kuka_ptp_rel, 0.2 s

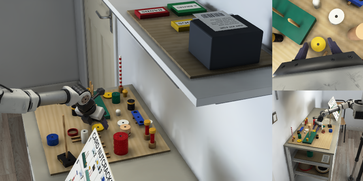R joints 85 88 -109 111 -88 45 -22, 704 -150 32, 36 34 -87, 69 -72 0, 66. Torso joints 677. Base. Camera 351 -1685 1044, 28 83 -48, 95 -32 -1

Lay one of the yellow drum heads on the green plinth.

PTP_REL {A1 -0.11, A2 -0.35, A3 -0.43, A4 -0.30, A5 -0.33, A6 -0.29, A7 -0.14}
